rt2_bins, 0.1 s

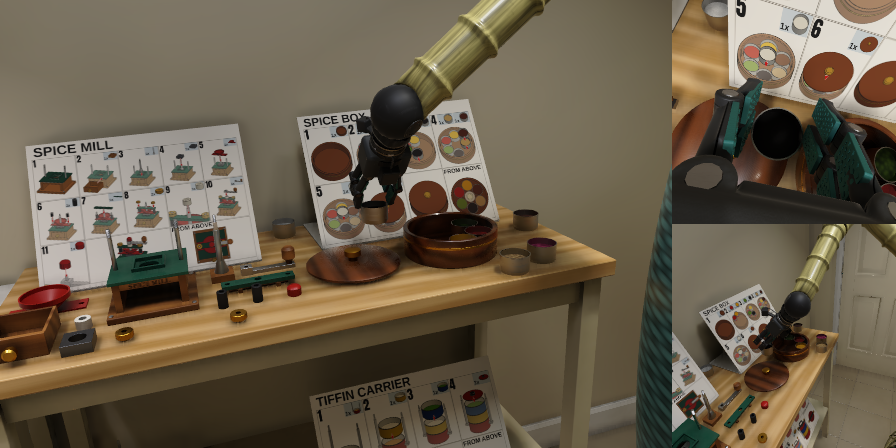R 797 -141 136, 62 -27 -74, -42 -91 -2, 53. Camera -13 548 426, 77 -56 -31, -61 -79 -7

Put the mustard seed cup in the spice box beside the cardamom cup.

0 116 115 127 128 128 128 147
